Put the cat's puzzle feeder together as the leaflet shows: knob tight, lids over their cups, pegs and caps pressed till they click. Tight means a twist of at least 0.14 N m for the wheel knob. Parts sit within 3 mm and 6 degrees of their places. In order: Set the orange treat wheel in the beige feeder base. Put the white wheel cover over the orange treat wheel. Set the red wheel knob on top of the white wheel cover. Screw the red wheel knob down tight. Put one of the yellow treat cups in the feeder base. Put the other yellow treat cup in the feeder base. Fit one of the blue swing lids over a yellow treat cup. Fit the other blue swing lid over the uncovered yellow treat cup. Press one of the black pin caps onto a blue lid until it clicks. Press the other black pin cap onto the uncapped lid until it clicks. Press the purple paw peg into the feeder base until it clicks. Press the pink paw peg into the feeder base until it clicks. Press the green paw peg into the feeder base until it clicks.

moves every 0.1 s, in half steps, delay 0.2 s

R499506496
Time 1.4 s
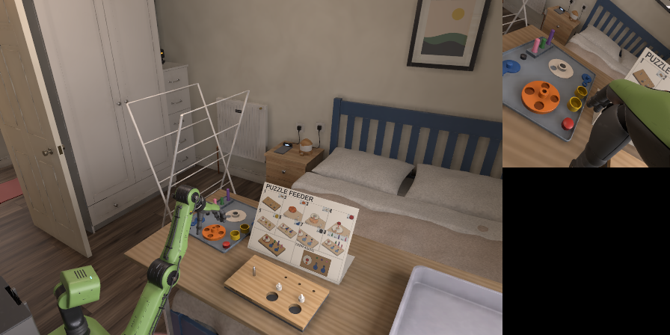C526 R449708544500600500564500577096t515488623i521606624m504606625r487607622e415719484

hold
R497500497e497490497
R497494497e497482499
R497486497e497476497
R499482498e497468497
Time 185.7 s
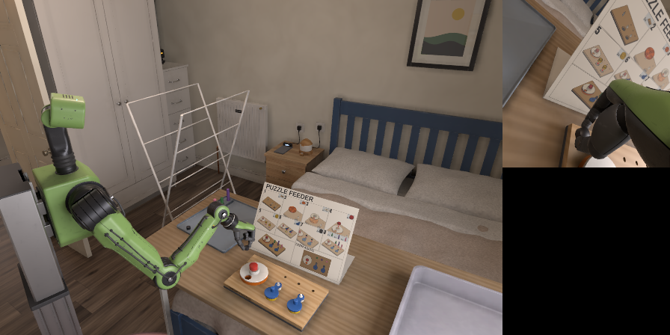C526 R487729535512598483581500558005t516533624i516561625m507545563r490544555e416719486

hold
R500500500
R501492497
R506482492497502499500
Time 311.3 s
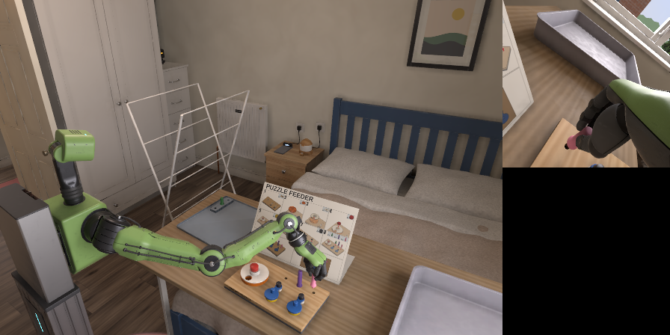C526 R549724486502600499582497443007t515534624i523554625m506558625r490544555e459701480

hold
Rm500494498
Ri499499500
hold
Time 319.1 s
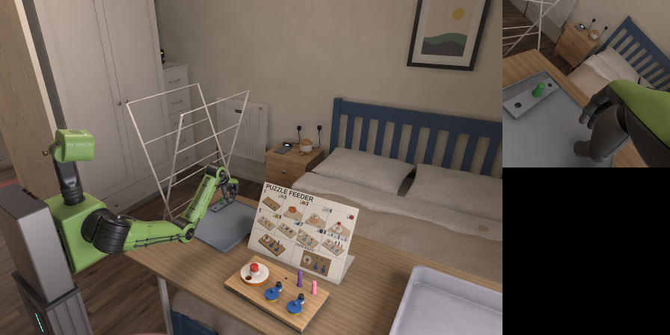C526 R465719616508600498544498590026t515527624i523568625m506568625r490540566e421717546

R457520594499476496500
R464522583499480496500
R470526566501484496500
R483528536501490496500
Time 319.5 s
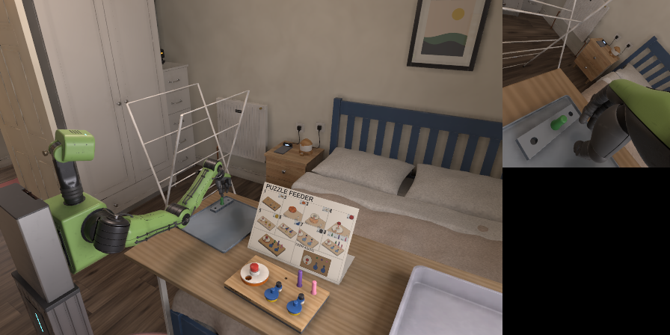C526 R456723637510599497526500596026t515527624i523568625m506568625r490540566e415706555

R495526510
R502518499
hold
R500502500
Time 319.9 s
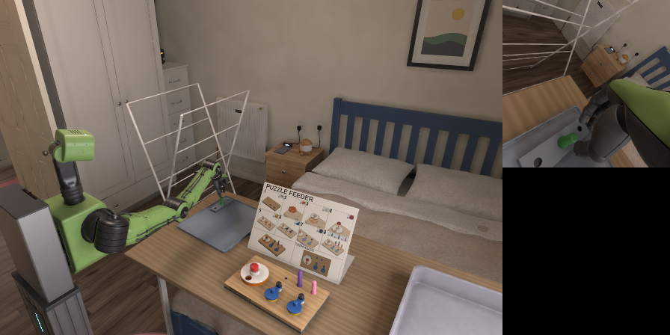C526 R453729644512599497520500598026t515527624i523568625m506568625r490540566e413700558

hold
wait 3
R501502502
hold
hold
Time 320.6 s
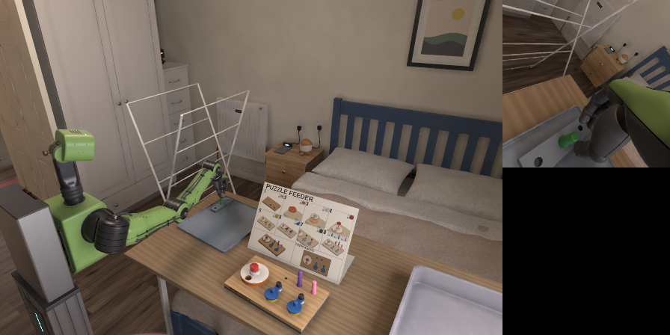C526 R453729644512599498520500598026t515527624i523568625m506568625r490540566e413701558

hold
R496510499
R493520498500498500500
R493532498
R497540499
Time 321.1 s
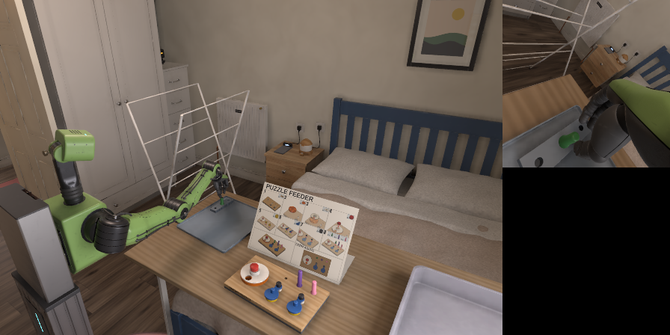C526 R453730644512599498520500598026t515527624i523568625m506568625r490540566e413701558

R500534500
R500524500
R498512501
hold
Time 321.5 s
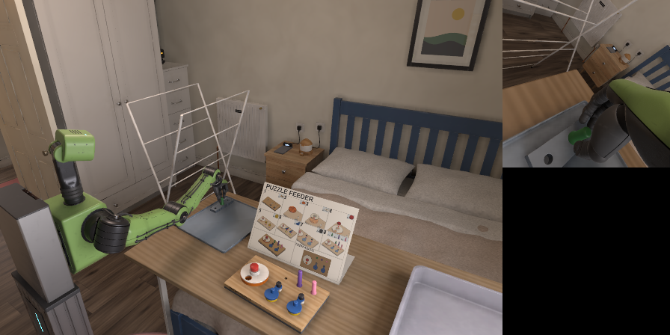C526 R452737643512599498519500598026t515527624i523568625m506568625r490540566e412704557

hold
R500502500t500503500i500497500m500497500
Rt500504500i500496500m500496500
Rm500496500
Rt500503500i500496500m500496500
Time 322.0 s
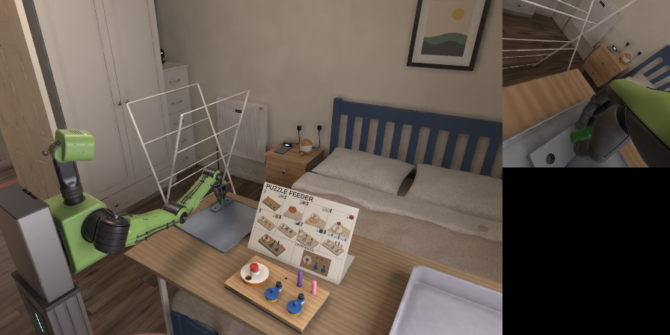C526 R452738643512599498519500598023t515528624i523566625m506566625r490540566e412705557

Rt500503500i500496500m500496500
Ri500496500m500496500
Rt500503500i500496500m500496500
Rt500503500i500496500m500495500
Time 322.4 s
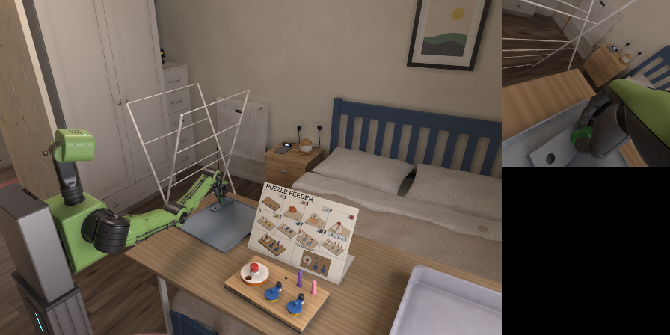C526 R452738643512599498519500598014t515532624i523561625m506561625r490540566e412705557

Rt500499500i500499500m500499500
Rt500504499i500499500m500498499r500500499
Rt501509497i499498499m499496498r500500497
Rt501513496i499496498m499495497
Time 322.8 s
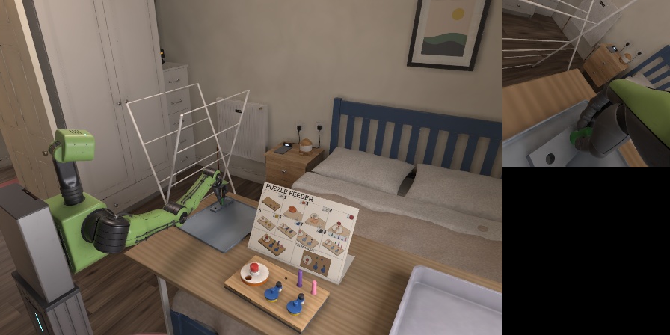C526 R452738643512599498519500598011t515532624i523558625m507559626r490540566e412705557

Rt500511497m500494497r500500497
Rt500506498i500497499m500495498r500500497
Rr500500497
Rt499506498r500500497
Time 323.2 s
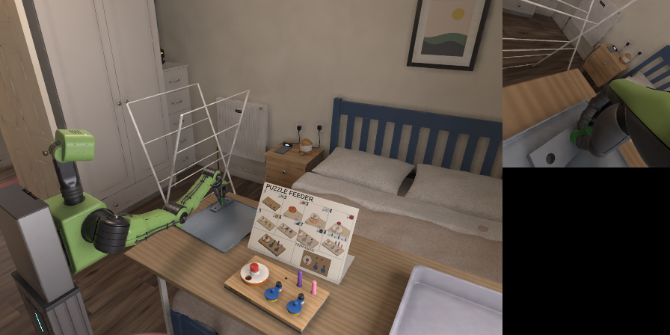C526 R452738643512599498519500598008t516535624i523557624m506559625r490540563e412705557

Rr500500497
R500500500
R500488500r500501498
R501476497
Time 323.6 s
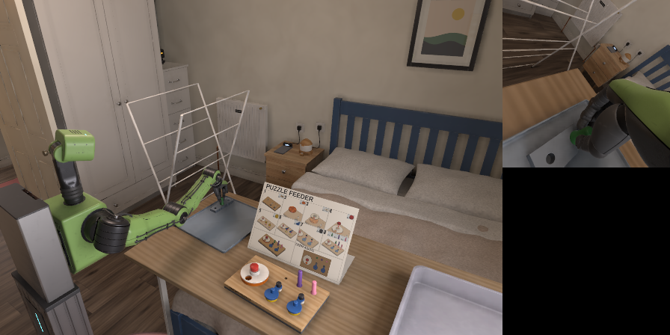C526 R452738643512599498519500598008t516535624i524557625m506559625r490540559e412705557

R506466481500504500500
R515464459501508502500r500501499
R526472431502518506500
R534484410501526508500t499509497m500494497r500501499
